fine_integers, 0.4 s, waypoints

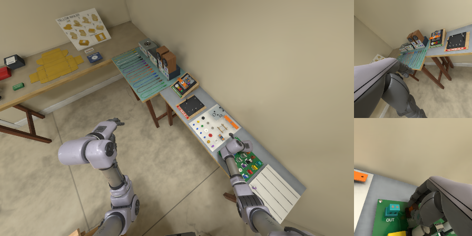R 374 -516 41, 7 -22 -97, 0 -98 22, 5, tips 5 41 121, 21 57 124, 5 64 126, -12 43 56, -28 40 50. L 428 264 373, 7 6 -100, -99 15 -6, 96, tips 15 12 123, 26 -105 124, 5 -106 125, -16 -106 122, -40 -102 103. Base. Head -6 64. Camera 221 -6 930, 43 -4 -90, -10 -100 0
37364,-51594,4067,29218,160,1032,507,548,4060,12117,2134,5692,12398,500,6440,12608,-1181,4325,5578,-2775,4012,5049,42788,26413,37348,-19875,23156,60,9600,1499,1224,12300,2592,-10544,12443,500,-10621,12530,-1611,-10633,12169,-3969,-10189,10322,0,0,0,-994,11220

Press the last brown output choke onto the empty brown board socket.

37044,-51319,2685,29279,139,983,0,2293,8431,9047,1934,3295,11200,500,3454,10904,-1183,4322,5586,-2773,4016,5042,42751,26457,37327,-19876,23158,69,9600,1500,1195,12310,2592,-10540,12445,500,-10616,12531,-1612,-10632,12169,-3955,-10224,10347,22,2,-3,-990,11220
